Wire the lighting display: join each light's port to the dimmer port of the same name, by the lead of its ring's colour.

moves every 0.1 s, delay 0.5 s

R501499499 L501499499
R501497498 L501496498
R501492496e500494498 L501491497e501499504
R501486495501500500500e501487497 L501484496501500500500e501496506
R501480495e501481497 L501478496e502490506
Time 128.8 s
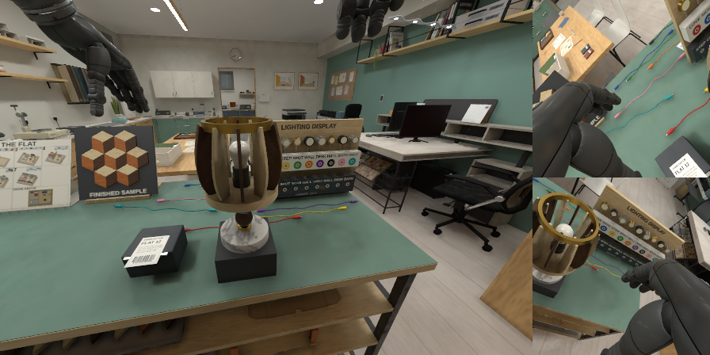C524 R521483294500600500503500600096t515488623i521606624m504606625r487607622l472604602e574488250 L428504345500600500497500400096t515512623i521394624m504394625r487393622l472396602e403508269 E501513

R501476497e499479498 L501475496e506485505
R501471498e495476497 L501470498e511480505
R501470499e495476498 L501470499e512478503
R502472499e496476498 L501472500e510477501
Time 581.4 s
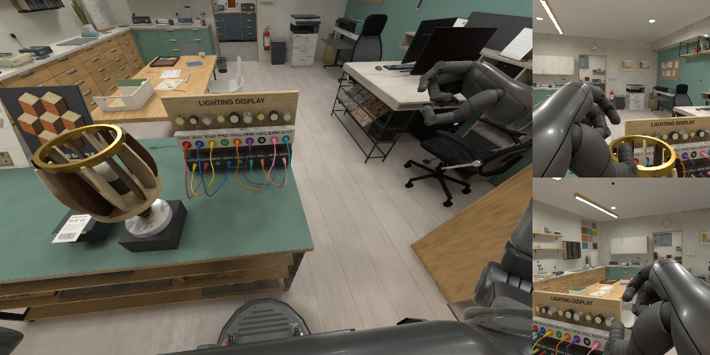C548 R573539336418548531493438578015t517526607i517568608m506544574r490540566l478539560e617600265 L389533294566548557520562424015t517474606i517432608m506457574r490459565l479461559e378601244 E494547

R499500503
hold
hold
hold
B498498499
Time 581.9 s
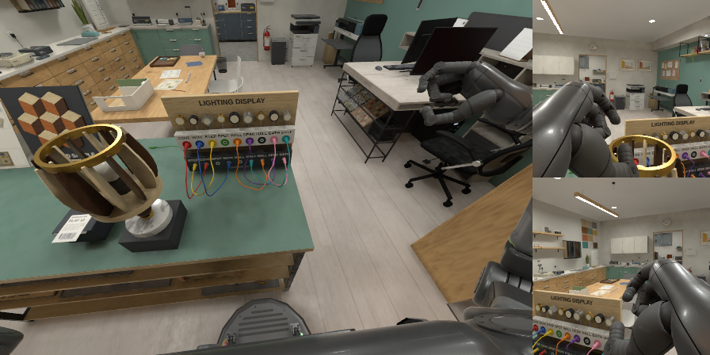C548 R572539336418548531493438578015t517526607i517568608m506544574r490540566l478539560e617600266 L389533294566548557520562424015t517474606i517432608m506457574r490459565l479461559e378601244 E494547

B490492497
B479483495
B469473492
B461466490
B455462489
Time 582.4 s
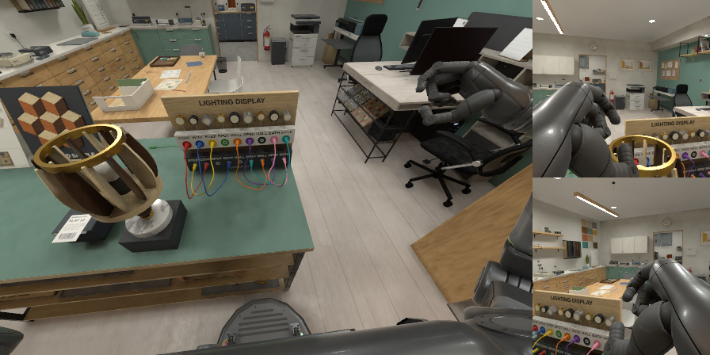C548 R572539336418548531493438578015t517526607i517568608m506544574r490540566l478539560e617600265 L389533294566548557520562424015t517474606i517432608m506457574r490459565l479461559e378601243 E494547

B452460488
B451460487
B454462488
B460467490
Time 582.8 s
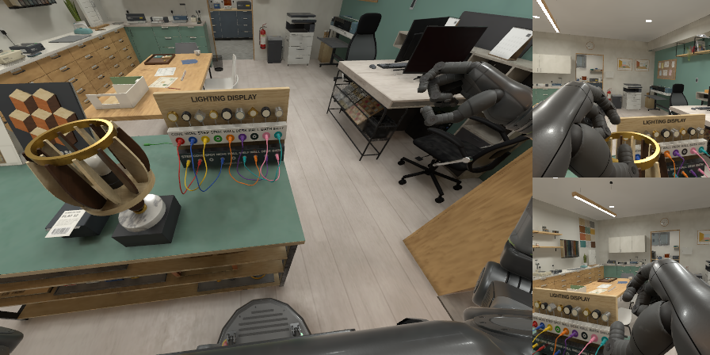C548 R573539336418548531493438578015t517526607i517568608m506544574r490540566l478539560e618600264 L390534293567548557520562424015t517474606i517432608m506457574r490459565l479461559e380601243 E494547

B467472492
B477480494
B487489496
B497496500
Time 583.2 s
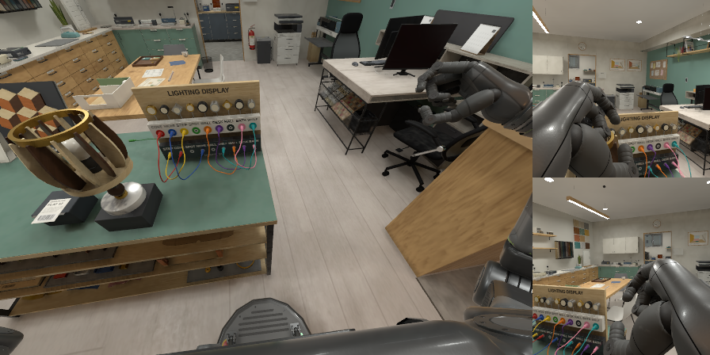C548 R572539336418548531493438578015t517526607i517568608m506544574r490540566l478539560e616600266 L389533294566548557520562424015t517474606i517432608m506457574r490459565l479461559e377601244 E494547

B501496505
B503491510
B503484515
B503478521
